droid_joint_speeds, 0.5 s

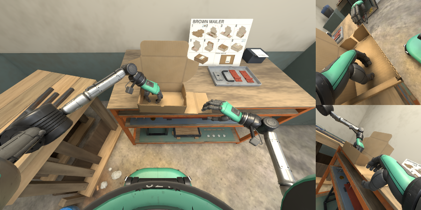R joints -9 25 19 101 107 -69 -78, 419 -253 32, 33 60 -73, 48 56 68, 44, tips 15 17 124, 21 76 125, 4 76 125, -13 77 121, -27 79 109. L joints 60 26 -59 77 84 -71 -56, 516 27 17, 0 1 -100, 5 100 1, 27, tips 16 -26 124, 24 -68 124, 6 -68 125, -10 -41 64, -21 -40 58. Torso joints 233. Base. Head 0 46. Camera 134 0 495, 59 0 -81, 0 -100 0

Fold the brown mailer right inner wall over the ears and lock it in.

[0.31, 0.02, -0.12, -0.23, 0.00, -0.09, -0.20, 0.54, 0.000, 0.000, 0.000, 0.000, 0.000, 0.000, 0.000, 0.000, 0.000, 0.000, 0.000, 0.000, 0.000, 0.000, 0.000, 0.00, 0.00, 0.00, 0.00, 0.00, 0.00, 0.00, 0.69, 0.000, 0.000, 0.000, 0.000, 0.000, 0.000, 0.000, 0.000, 0.000, 0.000, 0.000, 0.000, 0.000, 0.000, 0.000, 0.000, 0.000, 0.000, 0.000, 0.00, 0.00]
